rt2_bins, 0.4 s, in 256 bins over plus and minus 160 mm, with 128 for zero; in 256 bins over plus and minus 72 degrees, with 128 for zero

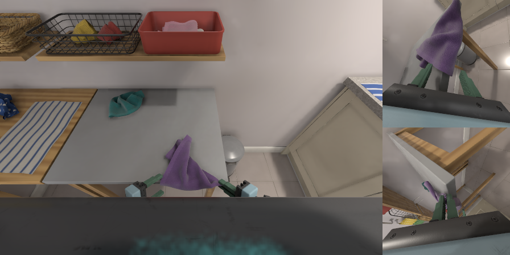R 302 -115 17, 67 61 -43, -54 0 -84, 6. L 304 122 -3, 66 -62 -43, -55 0 -83, 66. Base. Head 0 52. Camera 130 0 581, 62 0 -79, 0 -100 0

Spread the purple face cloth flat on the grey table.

0 128 128 128 128 128 128 238 125 118 127 128 127 128 101 128 128 128 128 128
